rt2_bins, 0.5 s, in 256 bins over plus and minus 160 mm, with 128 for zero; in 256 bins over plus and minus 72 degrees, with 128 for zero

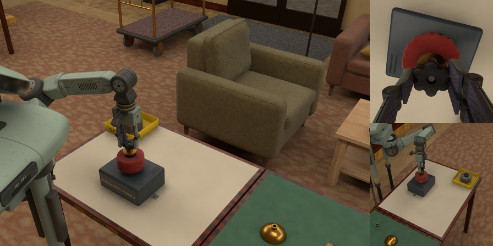R 532 -181 207, 0 0 -100, 12 99 0, 43. Base. Camera -506 -698 1047, 80 24 -55, 29 -96 1

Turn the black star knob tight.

0 128 128 128 128 128 112 183 128 128 128
